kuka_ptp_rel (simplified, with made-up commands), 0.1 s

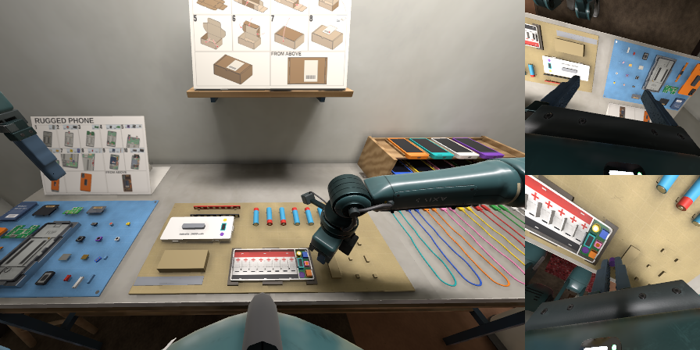R joints 98 45 -111 128 -95 75 37, 338 -154 65, 0 -1 -100, 72 -70 0, 11. L joints 145 77 -114 106 111 -115 32, 345 402 322, 0 0 -100, 0 100 0, 110. Torso joints 403. Base. Head 0 38. Camera 116 0 493, 79 0 -61, 0 -100 0

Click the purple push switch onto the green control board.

R: PTP_REL {A1 -1.37, A2 -3.32, A3 -0.26, A4 -0.22, A5 -1.52, A6 -0.61, A7 3.49}
R: GRIP(0.0)
L: PTP_REL {A1 -0.24, A2 0.39, A3 -0.20, A4 0.52, A5 -0.31, A6 0.40, A7 0.05}
SET_torso({t1 4.0})
